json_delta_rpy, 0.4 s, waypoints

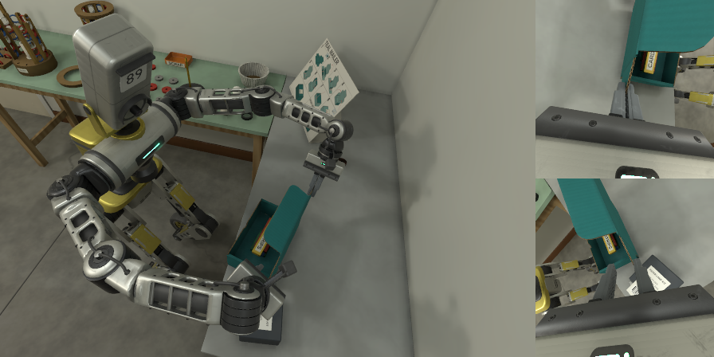R 587 -168 239, -4 60 -80, 96 -20 -20, 30. L 591 155 182, -3 -47 -88, -100 1 4, 2. Base. Camera 656 -396 907, -23 57 -79, 89 45 7

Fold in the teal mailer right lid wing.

{"right": {"position": {"x": 6.3, "y": 16.1, "z": -44.0}, "rotation": {"roll": -9.3, "pitch": -7.3, "yaw": 13.3}}, "left": {"position": {"x": -0.1, "y": 0.0, "z": 0.2}, "rotation": {"roll": 0.0, "pitch": 0.1, "yaw": 0.0}, "grip": 0.00}, "base": {"forward": 0.1, "left": 0.0, "turn_left": 0.0}}
